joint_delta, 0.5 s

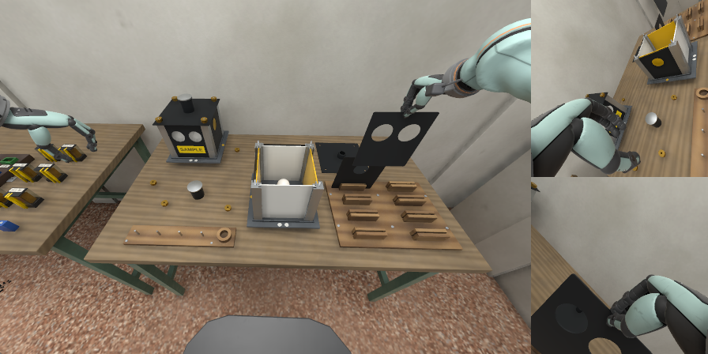R joints 73 81 -46 100 92 -78 62, 580 -334 1150, 18 0 -98, 98 1 18, 0, tips 13 35 103, 18 43 106, 4 43 105. L joints 62 111 -53 103 144 -65 -11, 438 425 1123, 0 0 -100, -82 57 0, 34, tips 13 -16 104, 18 -63 106, 3 -62 105. Torso joints 268. Base. Head 2 42. Camera 128 3 1394, 67 2 -74, 3 -100 0

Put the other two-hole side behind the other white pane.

R536492495525517451551500t507538472i496470480m500484490 L500501500500501501499501t500500500i500500500m500500500 B500500500 E501500
